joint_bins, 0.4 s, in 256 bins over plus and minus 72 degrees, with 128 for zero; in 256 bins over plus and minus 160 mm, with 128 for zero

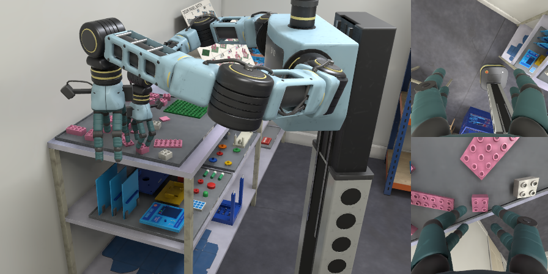R joints 79 52 -99 99 79 -67 -80, 491 -219 55, 9 8 -99, -63 77 0, 41, tips 19 -29 131, 19 29 131, -19 29 131, -19 -29 131. L joints 107 48 -94 91 -79 98 -47, 505 237 291, 0 0 -100, 0 -100 0, 112, tips 19 66 131, 19 -66 131, -19 -66 131, -19 66 131. Torso joints 719. Base. Camera 379 1081 728, -8 -89 -45, -100 7 2

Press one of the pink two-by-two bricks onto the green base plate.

124 126 127 125 126 132 128 95 128 128 128 128 128 128 128 128 128 128 128 128 128 128 128 128 128 128 128 255 128 128 128 128 128 128 128 128 128 128 128 128 128 128 128 128
